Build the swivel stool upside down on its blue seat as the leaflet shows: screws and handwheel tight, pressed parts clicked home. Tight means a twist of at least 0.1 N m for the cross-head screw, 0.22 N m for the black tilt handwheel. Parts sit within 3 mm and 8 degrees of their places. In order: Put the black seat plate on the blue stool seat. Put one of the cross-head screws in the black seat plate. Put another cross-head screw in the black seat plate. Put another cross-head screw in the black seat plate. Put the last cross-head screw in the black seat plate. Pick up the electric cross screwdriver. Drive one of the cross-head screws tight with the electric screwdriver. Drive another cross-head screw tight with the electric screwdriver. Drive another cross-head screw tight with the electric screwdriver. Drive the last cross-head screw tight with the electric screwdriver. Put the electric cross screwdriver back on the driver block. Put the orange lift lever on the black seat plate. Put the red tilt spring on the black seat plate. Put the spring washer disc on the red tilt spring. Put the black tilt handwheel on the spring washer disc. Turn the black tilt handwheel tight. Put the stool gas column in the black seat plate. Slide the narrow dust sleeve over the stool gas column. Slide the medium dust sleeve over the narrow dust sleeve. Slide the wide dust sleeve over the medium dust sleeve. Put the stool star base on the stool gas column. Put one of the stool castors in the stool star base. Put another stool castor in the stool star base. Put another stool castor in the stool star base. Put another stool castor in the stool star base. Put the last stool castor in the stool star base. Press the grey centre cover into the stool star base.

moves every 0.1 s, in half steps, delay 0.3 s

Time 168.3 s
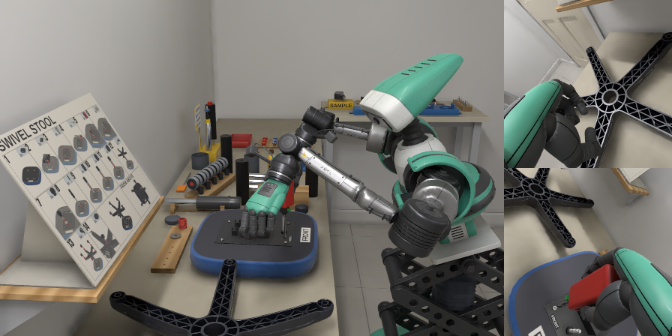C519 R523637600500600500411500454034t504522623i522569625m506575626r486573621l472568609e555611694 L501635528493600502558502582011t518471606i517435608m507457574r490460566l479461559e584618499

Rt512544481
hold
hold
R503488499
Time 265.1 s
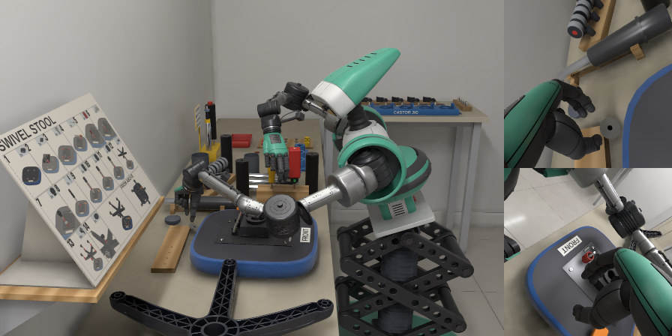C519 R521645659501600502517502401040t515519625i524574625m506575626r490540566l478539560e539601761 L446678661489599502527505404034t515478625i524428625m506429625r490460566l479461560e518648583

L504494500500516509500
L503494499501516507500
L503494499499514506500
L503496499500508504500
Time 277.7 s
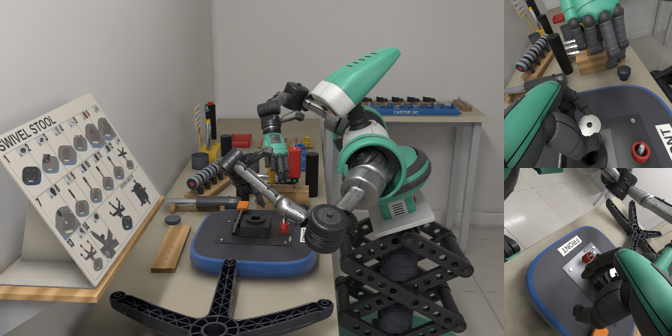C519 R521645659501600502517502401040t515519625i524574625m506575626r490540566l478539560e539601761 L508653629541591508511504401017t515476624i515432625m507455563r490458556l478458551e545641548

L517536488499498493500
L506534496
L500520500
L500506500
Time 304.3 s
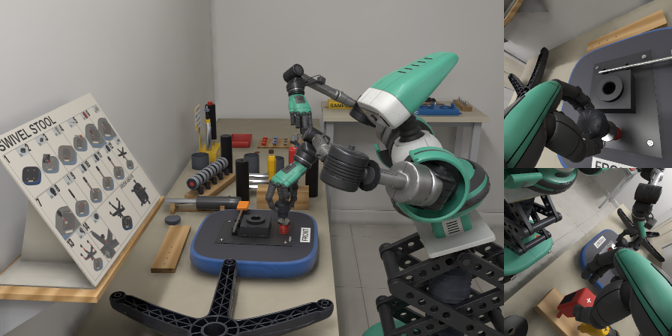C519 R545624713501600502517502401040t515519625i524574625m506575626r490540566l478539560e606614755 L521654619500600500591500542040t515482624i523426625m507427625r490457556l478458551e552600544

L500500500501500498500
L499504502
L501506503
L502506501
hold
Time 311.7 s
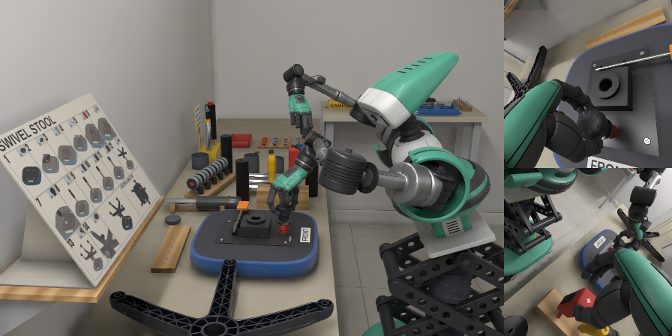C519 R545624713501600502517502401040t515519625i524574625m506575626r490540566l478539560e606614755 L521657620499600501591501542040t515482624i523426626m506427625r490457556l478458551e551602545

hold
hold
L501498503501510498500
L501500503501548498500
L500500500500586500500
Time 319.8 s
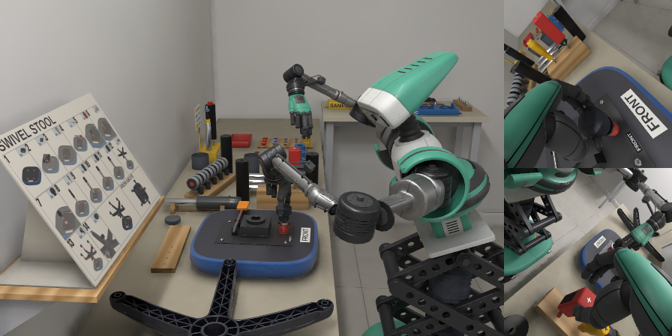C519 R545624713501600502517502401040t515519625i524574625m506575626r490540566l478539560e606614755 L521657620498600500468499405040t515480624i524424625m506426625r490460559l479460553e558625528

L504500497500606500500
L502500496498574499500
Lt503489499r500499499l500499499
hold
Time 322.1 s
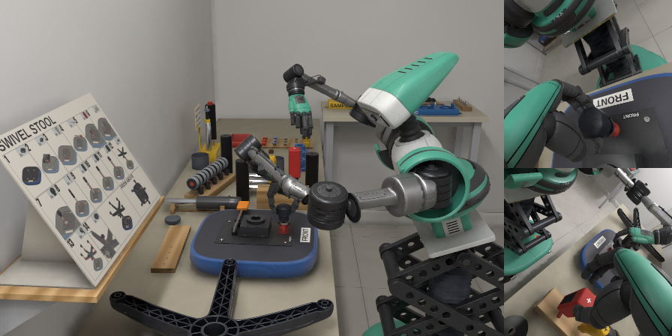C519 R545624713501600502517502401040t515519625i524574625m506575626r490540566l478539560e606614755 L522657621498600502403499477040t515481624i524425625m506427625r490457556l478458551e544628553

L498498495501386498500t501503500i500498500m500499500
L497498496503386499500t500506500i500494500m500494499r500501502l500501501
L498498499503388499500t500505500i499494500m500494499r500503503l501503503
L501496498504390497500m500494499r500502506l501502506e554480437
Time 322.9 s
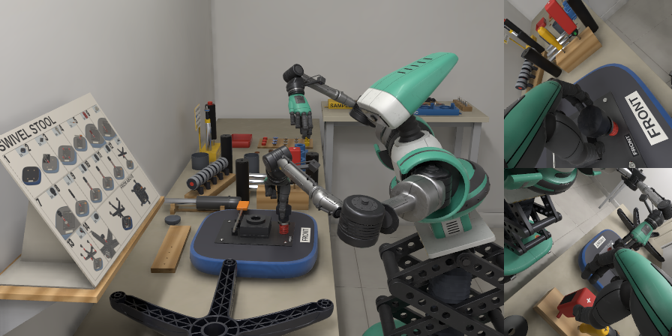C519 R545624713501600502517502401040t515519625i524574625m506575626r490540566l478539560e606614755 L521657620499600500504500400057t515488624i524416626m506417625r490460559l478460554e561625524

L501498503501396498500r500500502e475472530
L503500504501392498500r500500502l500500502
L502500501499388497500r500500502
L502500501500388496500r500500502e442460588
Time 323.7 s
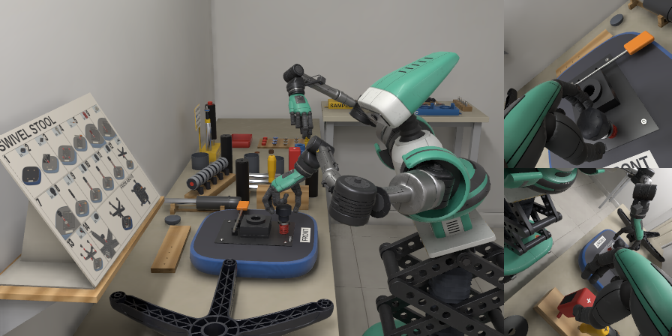C519 R545624713501600502517502401040t515519625i524574625m506575626r490540566l478539560e606614755 L522657620500600502600500505056t515489624i524418626m506418625r490460565l478460559e554614534

hold
hold
L502500501500500500500
L502500501500510500500
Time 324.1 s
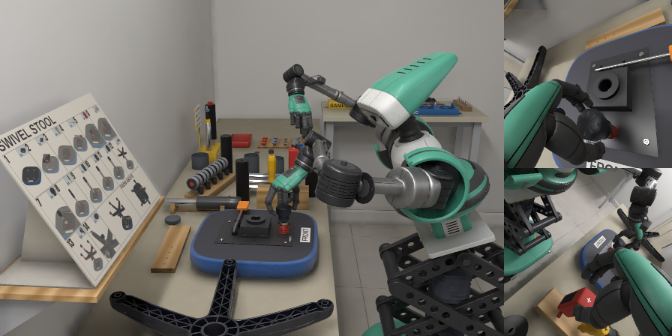C519 R545624713501600502517502401040t515519625i524574625m506575626r490540566l478539560e606614755 L521657620499600501591501542056t515489624i524418626m506418625r490460566l479460559e549610544

L500500500500548500500
L499498497499586502500e540514426
L500498496501602503500
L501496498503596504500
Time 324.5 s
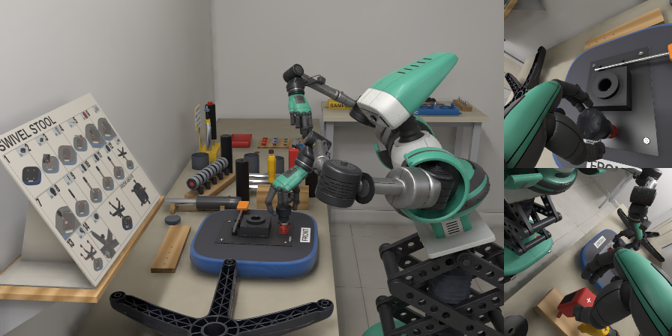C519 R545624713501600502517502401040t515519625i524574625m506575626r490540566l478539560e606614755 L522657620499600501592501539056t515489624i524418626m506418625r490460566l479460560e550610544

L500498500501560503500
L500498500501522503500
hold
hold
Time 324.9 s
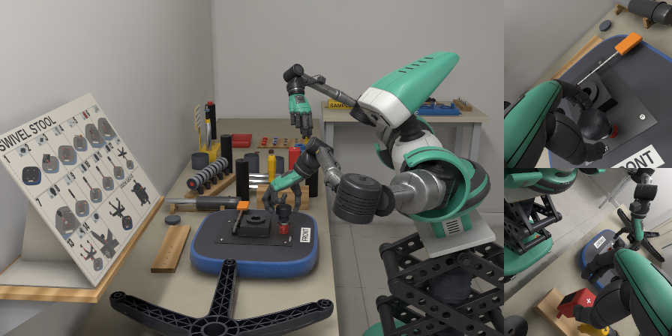C519 R545624713501600502517502401040t515519625i524574625m506575626r490540566l478539560e606614755 L522657620500600501597501475056t515489624i524418626m506418625r490460566l479460560e559614528

hold
hold
L498500499
hold
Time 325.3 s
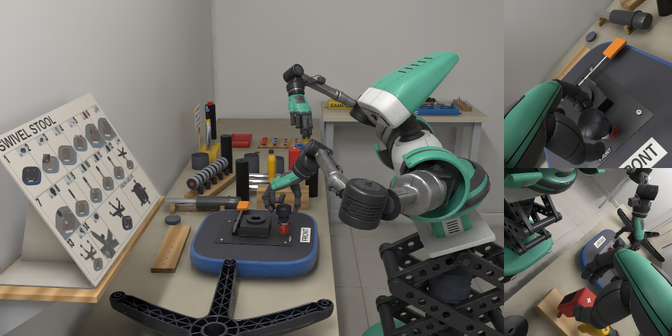C519 R545624713501600502517502401040t515519625i524574625m506575626r490540566l478539560e606614755 L522657620499600501594502465056t515489624i524418626m506418625r490460566l479460560e560615526

hold
Lt500499500
L503498499500502500500t500495500i500505500m500505500
L504498497500504500500
L504498497500504500500t500495500i500505500
L503500499500506500500t500496500i500505500m501505500
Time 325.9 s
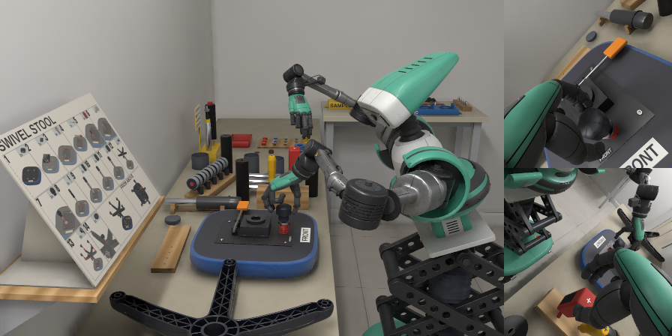C519 R545624713501600502517502401040t515519625i524574625m506575626r490540566l478539560e606614755 L521657620499600501594502465056t515488624i524418626m506418625r490460566l479460560e561615526

L502500501500530500500t500496500i500502500
L500500500500566500500t500496500i500501500m500504500
L501500498499590502500t500501500m500499500
L501498498501596503500t500496499i500504499m500502499
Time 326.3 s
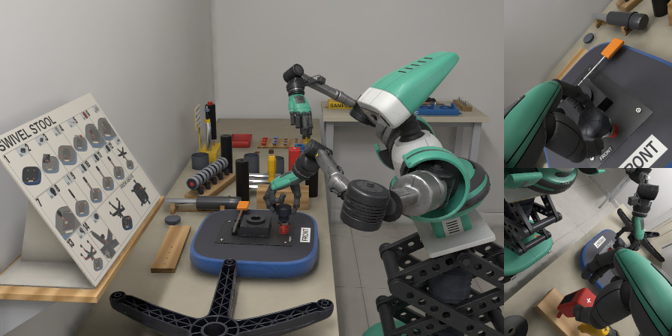C519 R545624713501600502517502401040t515519625i524574625m506575626r490540566l478539560e606614755 L522657619499600501592501460044t515483624i524423626m506424625r490460566l479460560e561616525

L500500500501596503500t500491499i500508499m500505499r500500497l500500498
L500500500501598503500t501487498i499510499m500508498
L501500498501598503500r500500497l501500497
L501500498499598502500t501488498i499510499m500508498r500500497
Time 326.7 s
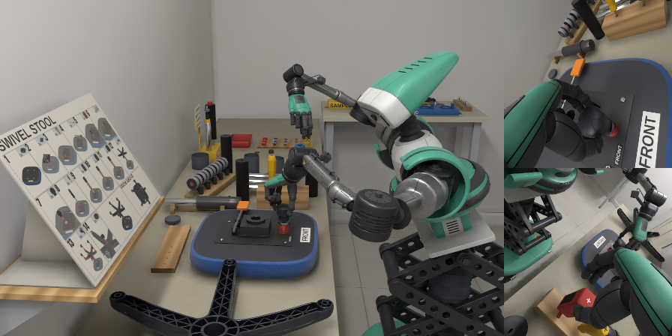C519 R545624713501600502517502401040t515519625i524574625m506575626r490540566l478539560e606614755 L522657619499600500549501413043t515481624i524422626m506424625r490460566l479460559e565620520

L503500499499598502500r500500497l501499498
L503502499500600500500r500500497l500500498
L503502499498600499500r500500497l500500498
L505502498497598501500
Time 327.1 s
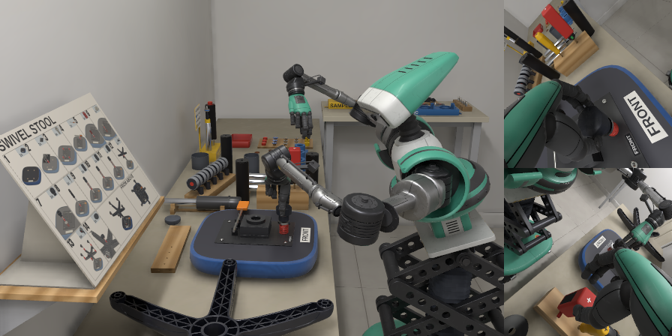C519 R545624713501600502517502401040t515519625i524574625m506575626r490540566l478539560e606614755 L521657620498600501479500402041t515479624i524422626m506424625r490460562l479460556e560625526

L505502498499598502500r500499497l500499498
L504502497499600502500
L504502497497574501500
L502502496497534501500t505487498i499508499r499499499l500499498
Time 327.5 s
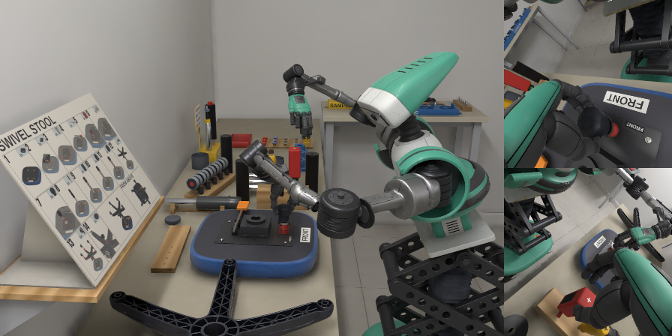C519 R545624713501600502517502401040t515519625i524574625m506575626r490540566l478539560e606614755 L522657620499600502420500440040t513480624i524424626m506425625r490460559l479460554e549628541

L502502496497510501500
hold
L501500498500500500500i500507499m500505499r500499499
hold
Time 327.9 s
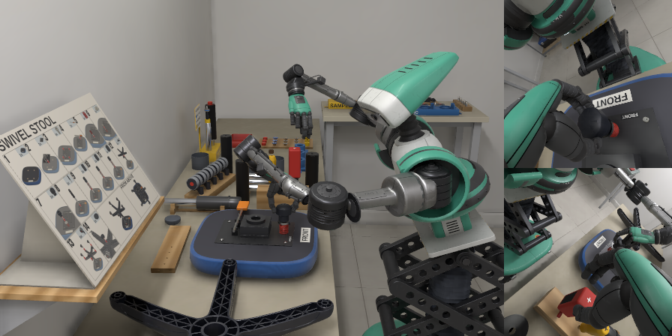C519 R545624713501600502517502401040t515519625i524574625m506575626r490540566l478539560e606614755 L522657620499600503402500479040t514481624i523425626m506426625r490459557l478459552e544628553

hold
L501500498
hold
L501500498500500500500
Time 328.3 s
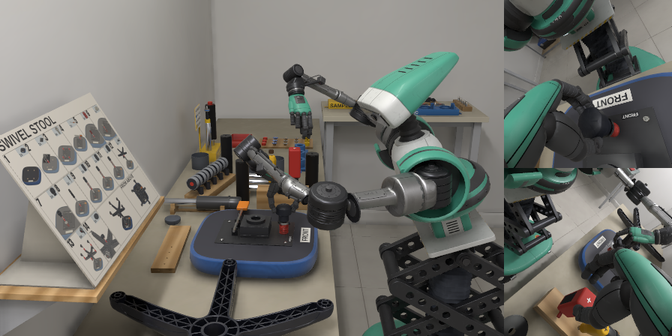C519 R545624713501600502517502401040t515519625i524574625m506575626r490540566l478539560e606614755 L522657621499600503402500480041t515481624i524425626m506426625r490458556l478458551e544628553

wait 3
L502502496497496501500t502490498i499505499m500503499r500499500
L501502494496488500500t500498500i500501500m500501500r500499500e504486487
L501502494496456498500t500501500i500499500m500499500r500501500e513482460
L500502496498422499500t501502500i500498500m500499500r500501500
L498502495501404498500t502502500i500498500m500498500
L497498496503400499500t502502500i500497500m500498500
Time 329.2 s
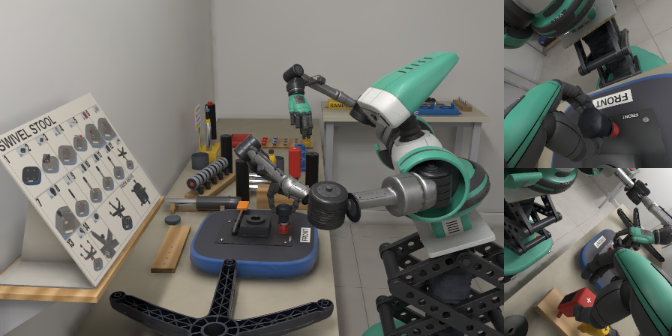C519 R545624713501600502517502401040t515519625i524574625m506575626r490540566l478539560e606614755 L522657620499600502403499476041t514481624i524424626m506426625r490457556l478458551e545627552

L499496497503400499500t501506500i500494500m500495500r500501502l500501501
L500496500501402498500t500505500m500495500r500502503l501503503
L500498500504402497500r500501506l501502505e551486436
L500498500503402499500i500499500m500499500l500501503
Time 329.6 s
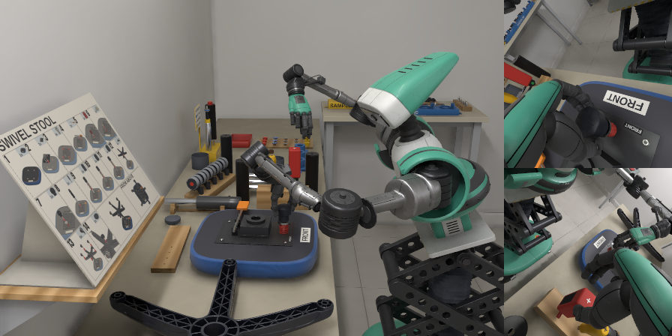C519 R545624713501600502517502401040t515519625i524574625m506575626r490540566l478539560e606614755 L522657620499600500436499423047t515484624i524421626m506422626r490458556l478458551e551627537

L503496499503402499500i500501500r500500503l500500502
L503498499503404499500r500500502l500500502
L502498501501404498500r500500502
L504498502502404496500r500500502
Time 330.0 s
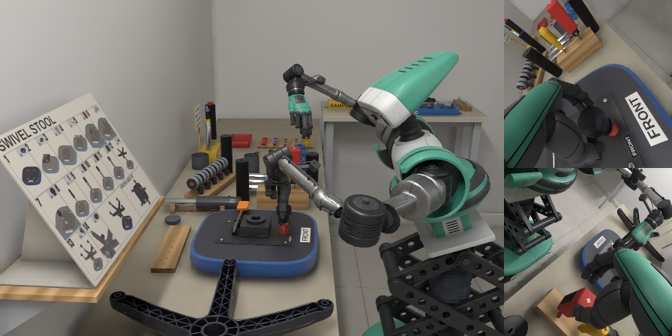C519 R545624713501600502517502401040t515519625i524574625m506575626r490540566l478539560e607614755 L521657620499600500503500400057t515488624i524417626m506417625r490460561l479461555e561625524

L503498504502402496500r500500502l501500502e481474522
L501500503501408498500r500500502
L499498502500442500500
L500500500500478500500l500500501
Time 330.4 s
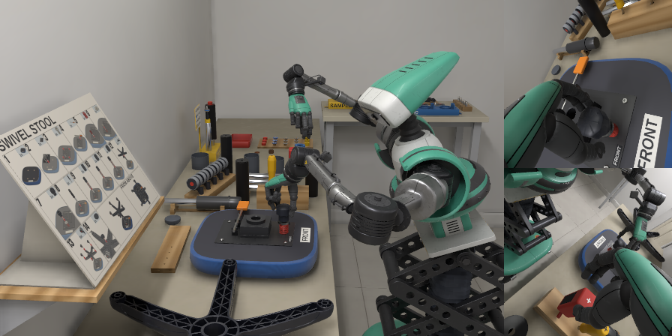C519 R545624713501600502517502401040t515519625i524574625m506575626r490540566l478539560e607614755 L522657620499600501568501427056t515489624i524418626m506418625r490460564l478461557e565621521

hold
hold
Lt500497500i500502500m500503500
L501500498498502499500t500495500i500505500m500505500
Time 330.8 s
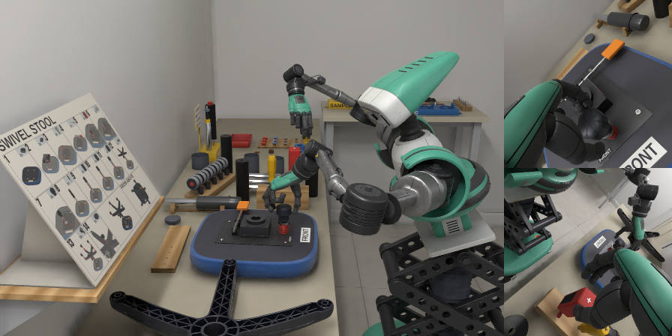C519 R545624713501600502517502401040t515519625i524574625m506575626r490540566l478539560e607614755 L522657620498600502593502463056t515489624i524418626m506418625r490460566l479461559e561618525

L502500496498504499500t500495500m500505500
L501498498500506500500t500495500i500505500m500505500
L502498501500512500500t500496500i500506500m500505500
L500500500500544500500t500496500i500501500m500505500
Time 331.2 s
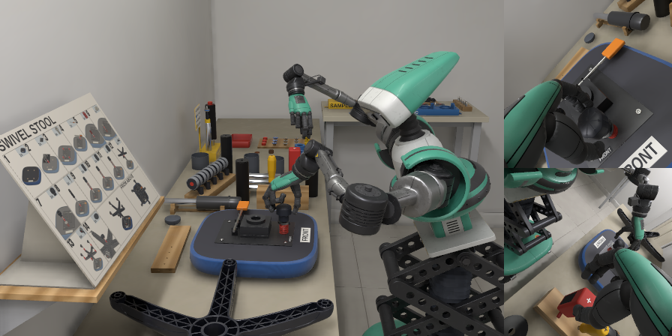C519 R545624713501600502517502401040t515519625i524574625m506575626r490540566l478539560e607614755 L522657620499600501593502463052t515487624i524420626m506420626r490460566l479461559e561618525

L501500498499578502500t500496500m500501500
L502500496501594503500t500498500i500503499m500501499
L501500498501598503500t500494499i499507499m500505498r500500499l500500499
L500500500501598503500t500490498i499511498m500509497r500500497l501500497
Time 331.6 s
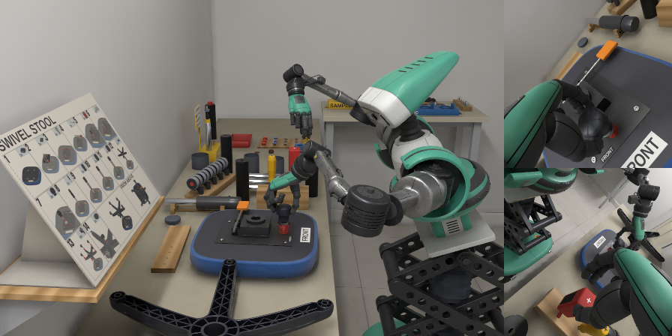C519 R545624713501600502517502401040t515519625i524574625m506575626r490540566l478539560e607614755 L522657620499600501586501449043t515482624i524423626m506425626r490460566l479461559e563619523

L500500500501598503500t500489498i499512499
L501500498499598502500r500500497
L503500499499598502500r500500497l501500498
L504500497500598500500i499511498l500500498
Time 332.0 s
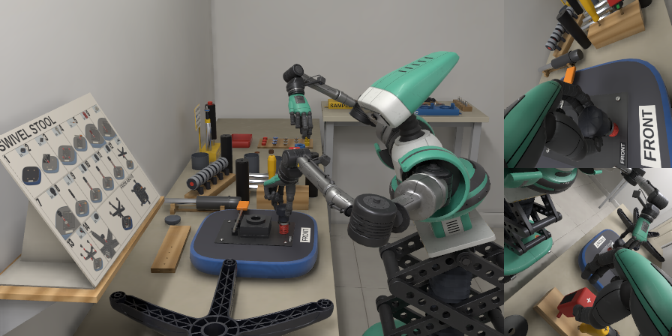C519 R545624713501600502517502401040t515519625i524574625m506575626r490540566l478539560e607614755 L522657620499600500532501405041t515480624i524422626m506425625r490460565l479461558e564624521

L504502497500600500500t502489498i499510498r500500497l500500498
L504502497499600502500r500500497l500500498
L504502497499600502500
L504502497499600502500t504489498r500499497l500499498
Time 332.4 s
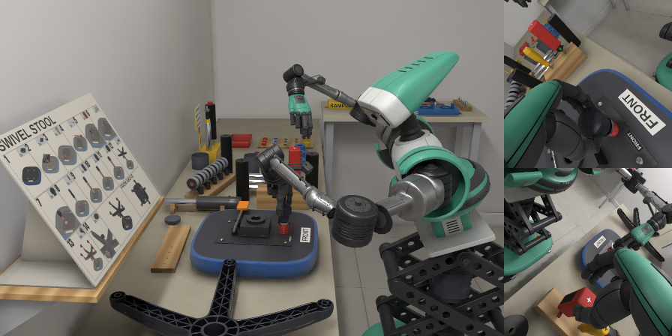C519 R545624713501600502517502401040t515519625i524574625m506575626r490540566l478539560e607614755 L522657620498600501462500408040t514479624i524423626m505425625r490460561l479461555e556628531

L504502497497592501500
L504500497497558501500
L502500496497524501500
Lt504486498i499507499m501505499r499499499l500499499
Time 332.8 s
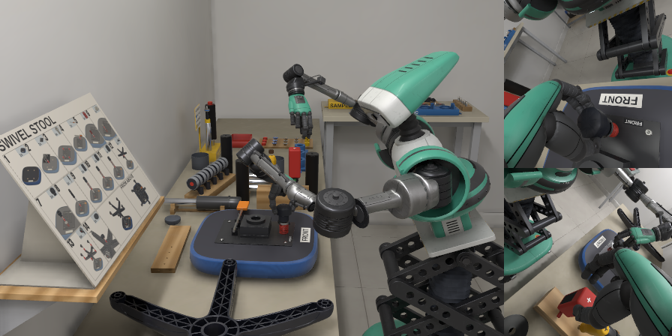C519 R545624713501600502517502401040t515519625i524574625m506575626r490540566l478539560e607614755 L522657620499600503410500457040t513480624i524424625m505426625r491460558l479461553e547629548

hold
L501500498500500500500
Lm500506499r500498499l500499500
hold
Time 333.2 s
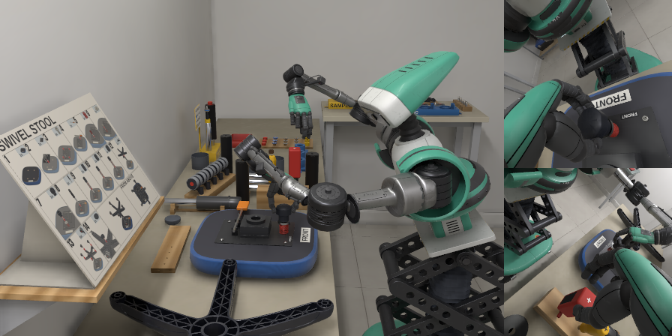C519 R545624713501600502517502401040t515519625i524574625m506575626r490540566l478539560e607614755 L522657620499600502402499482040t514481624i524425625m505427625r490459557l479460552e544629554

hold
L500500500500500500500
hold
L501500498
hold
L500500500
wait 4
L502500496500498500500t501492499i499504499m500503499
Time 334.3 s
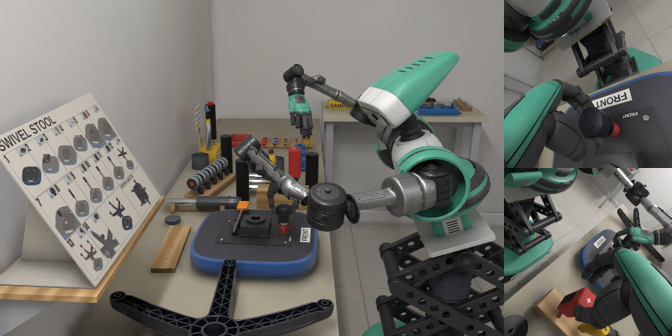C519 R545624713501600502517502401040t515519625i524574625m506575626r490540566l478539560e607614755 L522657621499600502402499482040t515481624i524425625m506427625r490457556l478458551e544629555

L501502494498488499500t500499500i500501500m500501500e503488484
L501502494498456499500t500501500i500499500m500499500e514484456
L500502496498422499500t501502500i500498500m500498500
L498500495501404498500t502502500i500497500m500498500
L497500496502400496500t501502500i500497500m500498500
L498498499502400496500t501505500i500494500m500494500r500501502l500501501
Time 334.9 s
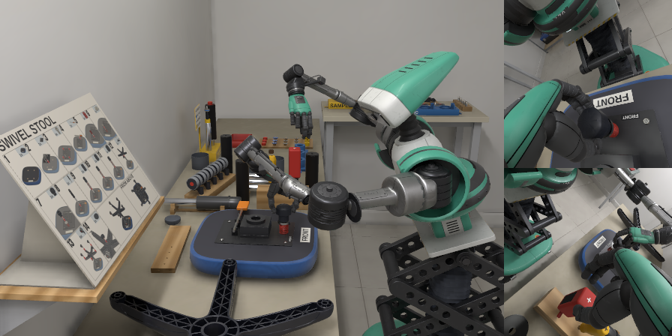C519 R545624713501600502517502401040t515519625i524574625m506575626r490540566l478539560e607614755 L522657620499600501405499468043t513483624i524424625m506426625r490457556l478458551e545627551

L500498500501402498500m500494499r500502506l501502505
L501498498503402499500i500497500m501495500r500501504l500501503
L501496498503402499500m501499500r500503504l501501505e549480439
L503496499503402499500t500501500i500501500r500502504l501501504
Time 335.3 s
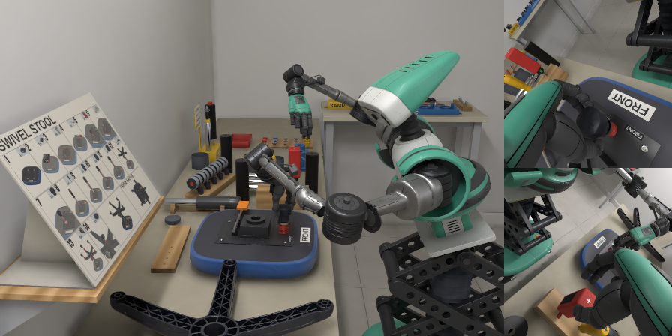C519 R545624713501600502517502401040t515519625i524574625m506575626r490540566l478539560e607614755 L522657620499600500449500414049t515485624i524420625m506421626r490457556l478458551e553629534

L502498501503404499500m500501500l501501504
L504498502502404496500
L504498502502402496500r500500502
L502500501501402498500l500500501
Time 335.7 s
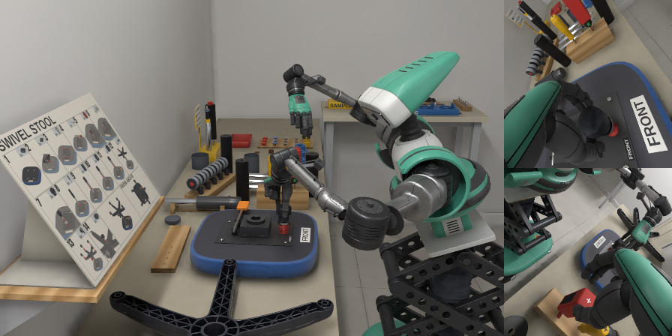C519 R545624713501600502517502401040t515519625i524574625m506575626r490540566l478539560e607614755 L522657620499600500519501402056t515488624i524417625m507417625r490460562l479460557e563626522

L499500502501410498500r500499501e470480530
L499498502501442498500r500499501
L500498500500478500500
hold
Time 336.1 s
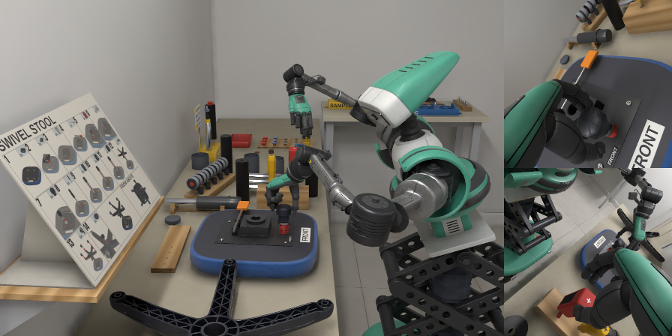C519 R545624713501600502517502401040t515519625i524574625m506575626r490540566l478539560e607614755 L522657620499600501579502439056t515489624i524418625m506417625r490461565l479461559e564623522

hold
Lt500497500i500503500m500503500
L502500501498502499500t500495500i500505500m500505500
L503500499500504500500i500505500m500505500
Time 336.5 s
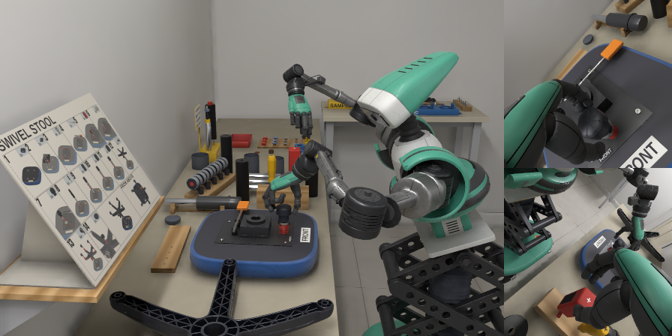C519 R545624713501600502517502401040t515519625i524574625m506575626r490540566l478539560e606614755 L522657620498600502592502461056t515489624i524418625m506417625r490460566l479461560e561621525

L501498498500506500500t500495500i500505500m500505500
L501498498500512500500t500496500i500505500m500505500
L500500500500544500500t500496500i500499500m500505500
L501500498499578502500t500496500i500499500m500501500
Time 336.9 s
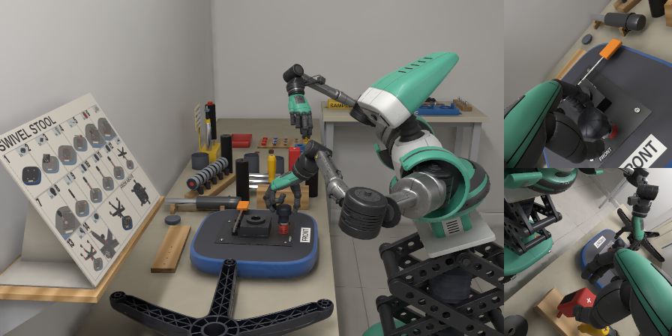C519 R545624713501600502517502401040t515519625i524574625m506575626r490540566l478539560e606614755 L522657620499600501592502460048t515485624i524422625m506422625r490460566l479461560e561621525

L501500498499594502500t500498500i500502500m500501500
L501500498501596503500t500494499i499506499m500504498r500500499l500500499
L500500500501596503500t500489498i499509499m500508498r500500497l501500497
L500500500501596503500t501488498i499509499m500509498
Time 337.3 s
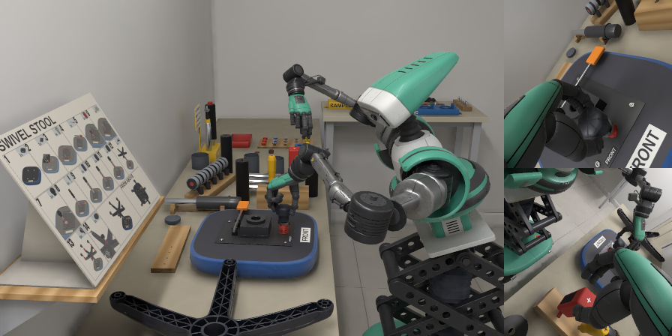C519 R545624713501600502517502401040t515519625i524574625m506575626r490540566l478539560e606614755 L522657620499600501575501433043t516482624i524422625m506425626r490460566l479461560e564622521

L501500498499598502500m500508498r500500497
L503500499499598502500r500500497l501500497
L503500499499598502500
L503502499499600502500r500500497
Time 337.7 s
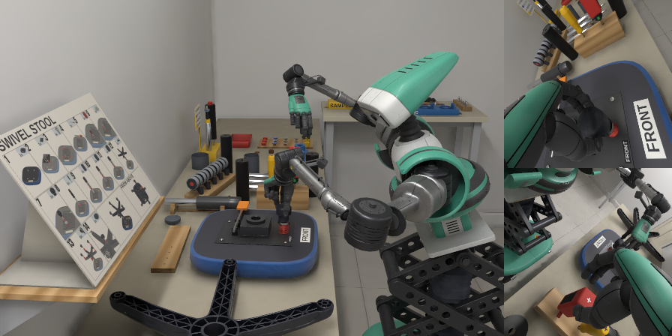C519 R545624713501600502517502401040t515519625i524574625m506575626r490540566l478539560e606614755 L522657620499600501513501401041t515479624i524423625m506425625r490460564l479461557e562627523

L505502498498600504500r500500497l500500498
L505502498498598504500
L503502499496598503500
L503502499496592503500t504487497i500506499r499499498l500499498
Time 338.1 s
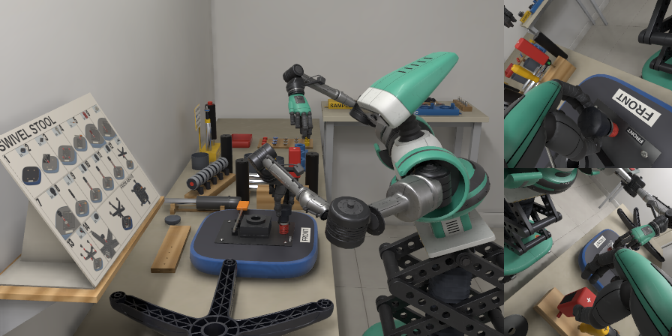C519 R545624713501600502517502401040t515519625i524574625m506575626r490540566l478539560e606614755 L521657620499600502444501417040t514479624i523423625m506425625r491460560l480461555e553630536

L501502498497558501500
L502502496497522501500
Lm500505499r500499499l500499499
hold
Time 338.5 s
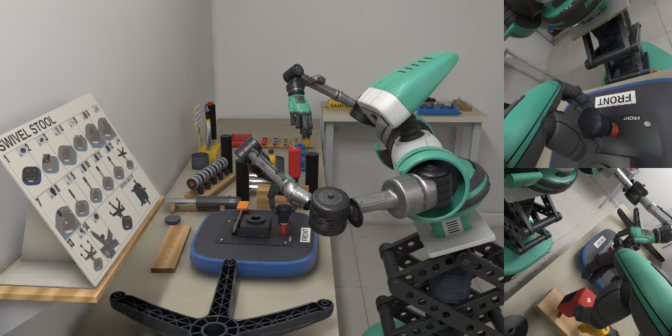C519 R545624713501600502517502401040t515519625i524574625m506575626r490540566l478539560e606614755 L522657620499600503403499474040t514481624i523425625m506426625r490460558l479460553e545630552

L501498498500500500500
Lr500498499l500499500
L501500498
hold
